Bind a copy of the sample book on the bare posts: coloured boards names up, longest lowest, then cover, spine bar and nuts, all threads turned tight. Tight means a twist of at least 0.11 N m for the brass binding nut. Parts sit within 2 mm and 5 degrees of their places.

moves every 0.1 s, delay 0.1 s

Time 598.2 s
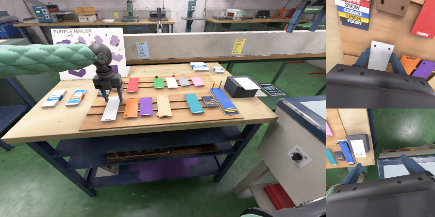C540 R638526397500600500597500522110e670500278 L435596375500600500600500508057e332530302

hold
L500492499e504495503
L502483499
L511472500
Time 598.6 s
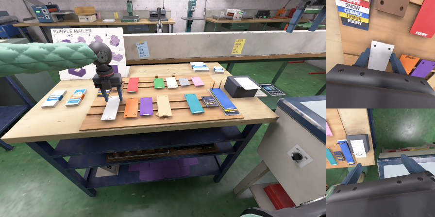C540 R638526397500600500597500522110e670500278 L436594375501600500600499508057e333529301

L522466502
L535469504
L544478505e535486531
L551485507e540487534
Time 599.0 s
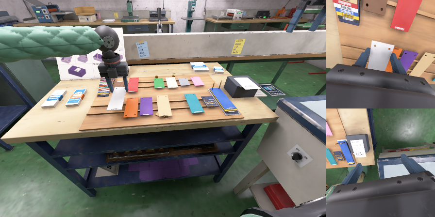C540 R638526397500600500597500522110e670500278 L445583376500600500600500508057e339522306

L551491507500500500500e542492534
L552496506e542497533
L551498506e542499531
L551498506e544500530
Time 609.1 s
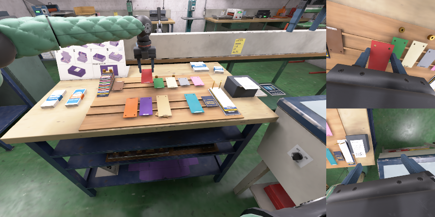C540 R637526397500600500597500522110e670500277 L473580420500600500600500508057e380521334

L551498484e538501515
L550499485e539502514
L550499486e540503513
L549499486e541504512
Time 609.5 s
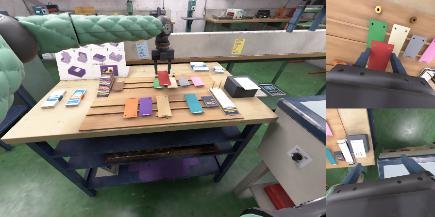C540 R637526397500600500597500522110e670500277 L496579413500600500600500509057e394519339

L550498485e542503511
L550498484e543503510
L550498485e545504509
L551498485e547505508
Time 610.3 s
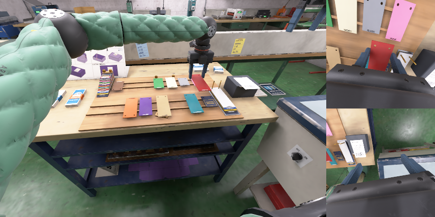C540 R637526397500600500597500522110e669500277 L542579400500600500600500509057e428518345

L546499486e548507500
L541499487e545508499
L529501491e534509499
L518502493
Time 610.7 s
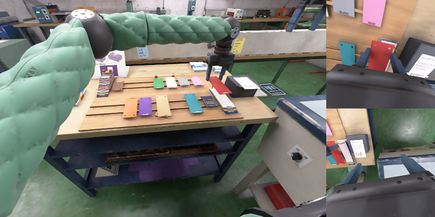C540 R637526397500600500597500522110e669500277 L563580394500600500600500508057e445519344

L508502496
L502502498
hold
hold
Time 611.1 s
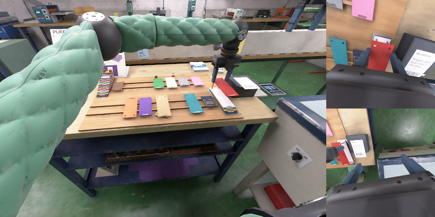C540 R636526397500600500597500522110e669500277 L568581392500600500600500509057e450520344

L500498498
hold
hold
hold
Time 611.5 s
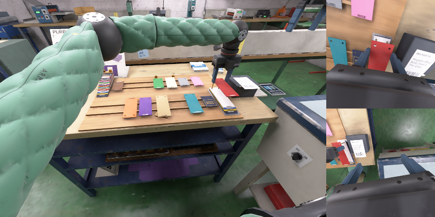C540 R637526397500600500597500522110e669500277 L568581392500600500600500508057e450520344

L499501499
L499504499500501500500
L499507498
L499509498
L499516499
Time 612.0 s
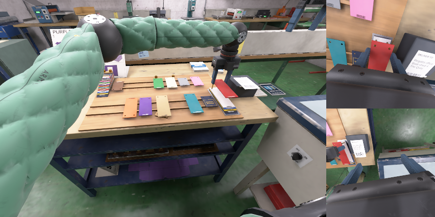C540 R637526397500600500597500522110e669500277 L568584392500600500600500508057e450521344

L499522499
L499521498e508515502
L499514499
L499505499
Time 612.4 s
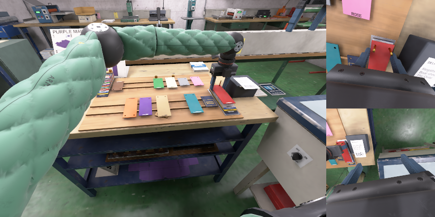C540 R637526397500600500597500522110e669500277 L568592392500600500600500508057e450525345

hold
hold
hold
L500499499500500500510
L500499499500500500509
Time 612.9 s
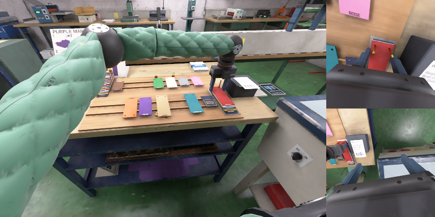C540 R637526397500600500597500522110e669500277 L568594392500600500600500508057e450526345

hold
hold
L499497499
L499491499
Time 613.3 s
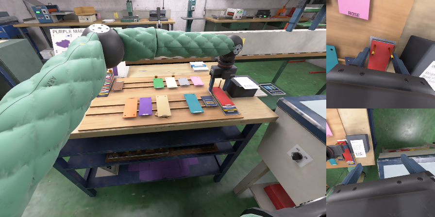C540 R637526397500600500597500522110e669500277 L568594392500600500600500508066e450526345

L498483498
L496472498
L492465497e501487497
L480472494e487487498
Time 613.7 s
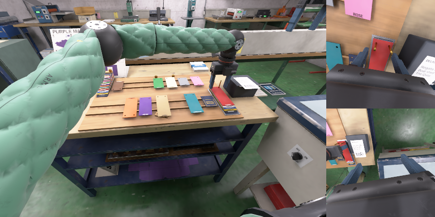C540 R637526397500600500597500522110e669499277 L567588392500600500600500508066e449523345

L467483491e473492500
L456492489
L449497488
L448499487e454502499
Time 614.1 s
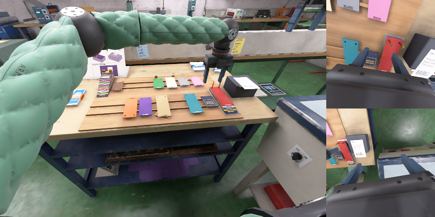C540 R636526397500600500597500522110e669500277 L554580389500600501600500508066e435517344

L448499486e455499496
L449498486499499500500e455500494
L449498487e456502493
L447499487e454502491
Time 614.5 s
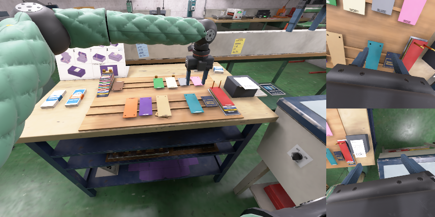C540 R637526397500600500597500522110e669500277 L533580384500600500600500508066e413515342

L448499487
L448501487
L449504487e458506487
L456512488
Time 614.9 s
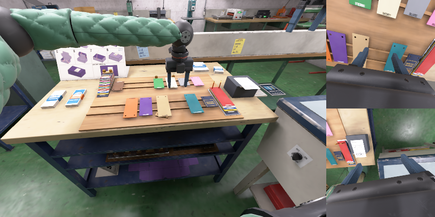C540 R637526397500600500597500522110e670500277 L510580380501600500600499508066e390515337

L465519491
L480520494
L492515497
L498509498
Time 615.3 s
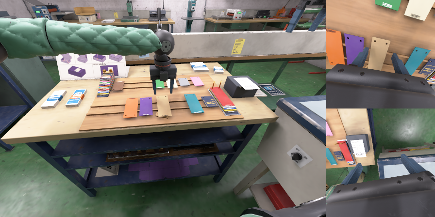C540 R637526397500600500597500522110e670500278 L496587377500600500600500509066e377519333

L499504499
hold
L499499499
hold
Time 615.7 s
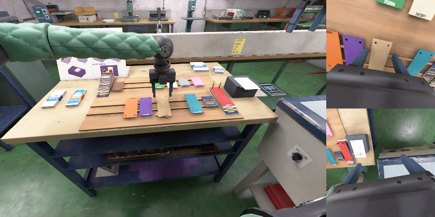C540 R637526397500600500597500522110e670500277 L495591376500600500600500508066e376521333

L499499499
L499500499
L499504499
L499509499
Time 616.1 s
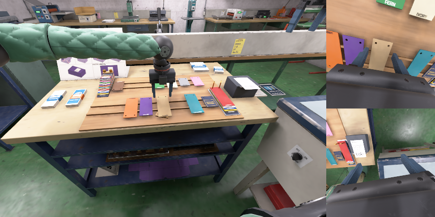C540 R637526397500600500597500522110e670500277 L495591376500600500600500508066e376521333

L499511499e505506504
L499510499
L500505499501499500500
hold
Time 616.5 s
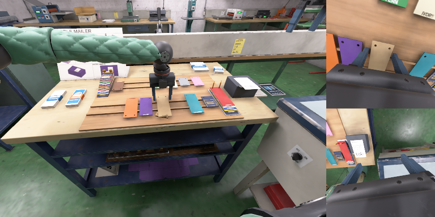C540 R637526397500600500597500522110e670500277 L495596376500600500600500509066e377522333

hold
L499499498500500500488
hold
hold
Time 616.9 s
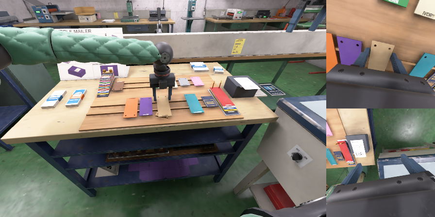C540 R637526397500600500597500522110e670500277 L495596376500600500600500509057e377523333

L499498499
hold
L499498499500500500496
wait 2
L501492499
L503483500
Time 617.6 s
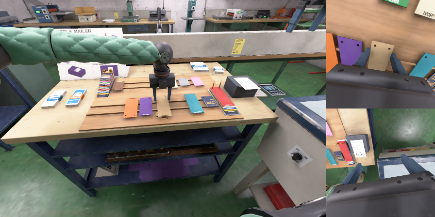C540 R637526397500600500597500522110e670500277 L494596376500600500600500509057e377523333

L511473502
L521467504
L534469507e537488512
L544477509e546491515
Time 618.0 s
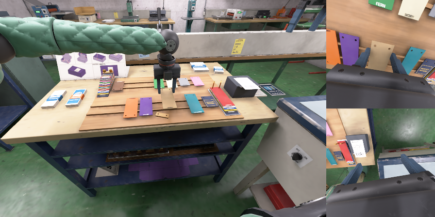C540 R637526397500600500597500522110e670500277 L500586377500600500600500509057e381518334

L549485510e551497517
L549491511e552501516
L549496510e553505515
L550498510e554507513
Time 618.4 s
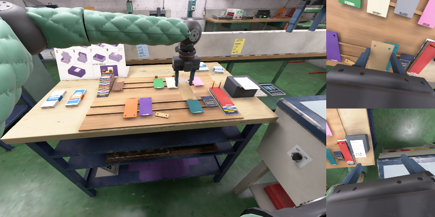C540 R637526397500600500597500522110e669500277 L520580382500600499600501509057e401514340

L550498511e555507511
L550498511e556509509
L551499510e558510507
L550499510e559511505
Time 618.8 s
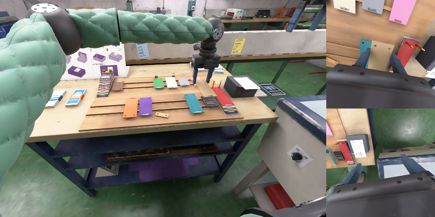C540 R637526397500600500597500522110e669500277 L545579387500600499600500509057e423516344

L546499510e556511502
L541499509e551512500
L529501506e540512500
L517502503
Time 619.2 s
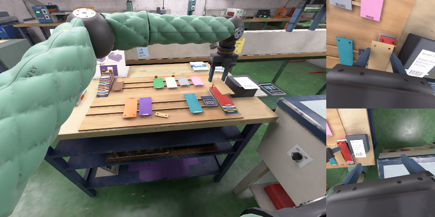C540 R637526397500600500597500522110e669500277 L565580392500600499600501509057e445518344

L507502501
L502501500
L500500499
hold
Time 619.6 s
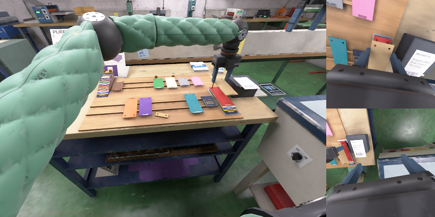C540 R636526397500600500597500522110e669500277 L568581393500600500600500509057e450520344

hold
hold
L499501499500501500500
L499504499
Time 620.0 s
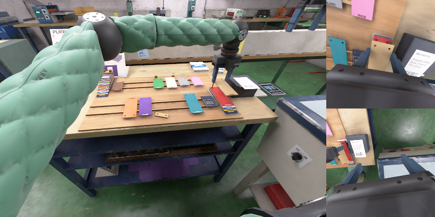C540 R637526397500600500597500522110e669500277 L568581392500600500600500509057e450520344

L499506499
L499508498
L499515498
L499521499
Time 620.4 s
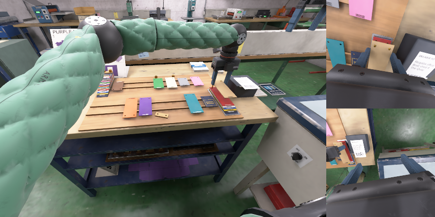C540 R637526397500600500597500522110e669500277 L568585392500600500600500508057e450522344

L499521499e508515502
L499514499
L499505498
hold
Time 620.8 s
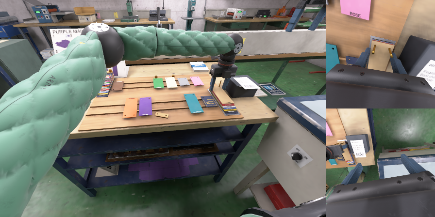C540 R637526397500600500597500522110e669500277 L568593392500600500600500508057e450526345

hold
hold
L499499499500500500510
L500499499500500500509
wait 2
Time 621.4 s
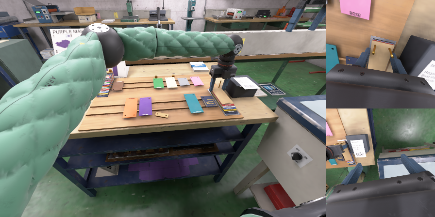C540 R637526397500600500597500522110e669500277 L568594392500600500600500508065e450526345

L499494499
L499487499
L497478498
L495469497
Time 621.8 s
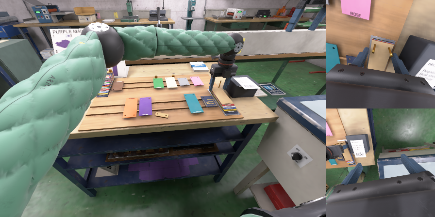C540 R637526397500600500597500522110e669500277 L568592392500600500600500508066e450525345

L487469494e495489498
L474480489e479490499
L462488486e465493500
L455495483e458497500
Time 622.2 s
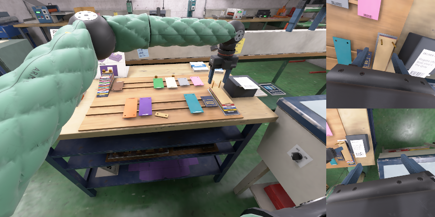C540 R636526397500600500597500522110e668500277 L562581390500600500600500508066e443518344

L452499481e456499499
L451503481e455502498
L455509482e460506498
L464517485
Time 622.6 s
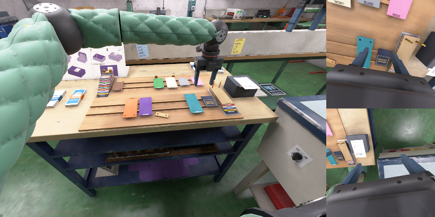C540 R637526397500600500597500522110e669500277 L545580384500600500600500508066e421515343

L475521489
L487518495
L496511498500500500500
L499505498
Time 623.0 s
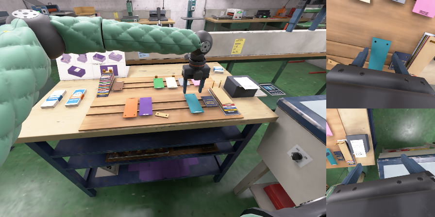C540 R637526397500600500597500522110e669500277 L531589379500600500600500508066e410519343

L499502498
hold
hold
hold
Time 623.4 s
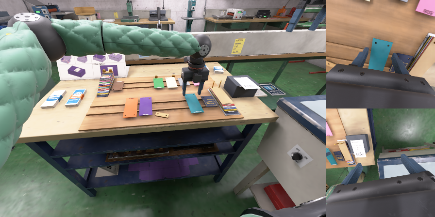C540 R637526397500600500597500522110e669500277 L531591379500600500600500508066e410520343

hold
L499504499
L499509499
L499511499
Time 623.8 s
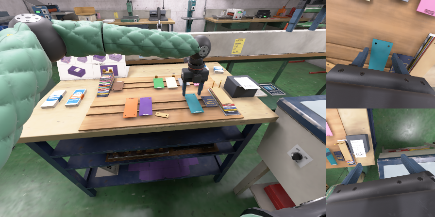C540 R637526397500600500597500522110e669500277 L531591379500600500600500508066e410520343

L499510499e506507503
L499506499
hold
L500498498
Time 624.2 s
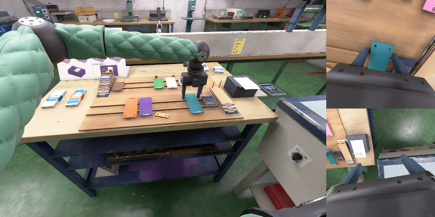C540 R637526397500600500597500522110e669500277 L531596379500600500600500508066e410522344

L500498498500500500488
hold
hold
L499498499
hold
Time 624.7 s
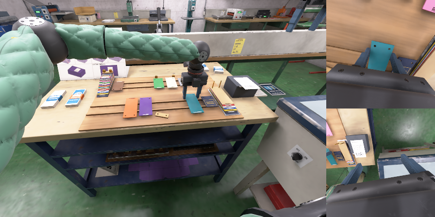C540 R637526397500600500597500522110e669500277 L531596379500600500600500509057e410522344

L499498499500500500496
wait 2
L500491499
L502482499
L508471502
L516465505
